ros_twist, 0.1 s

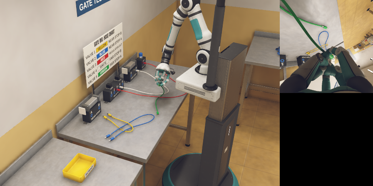R 335 128 1035, -19 65 -73, -20 70 68, 22, tips 0 24 109, 10 -1 144, -16 -19 80, 5 -8 126, -8 0 144. Base. Camera -714 1765 2131, 51 -69 -52, -80 -60 0

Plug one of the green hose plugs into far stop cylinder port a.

twist: {linear: {x: 0.160, y: -0.103, z: -0.002}, angular: {x: 0.05, y: 0.00, z: -0.71}}
gripper: {position: 0.031}
thumb: {thumb_x: 0.000, thumb_y: 0.000, thumb_z: 0.000}
index: {index_x: 0.000, index_y: 0.000, index_z: 0.000}
middle: {middle_x: 0.000, middle_y: 0.000, middle_z: 0.000}
ring: {ring_x: 0.000, ring_y: 0.000, ring_z: 0.000}
little: {little_x: 0.000, little_y: 0.000, little_z: 0.000}
cmd_vel: {linear: {x: 0.000, y: 0.000}, angular: {z: 0.00}}
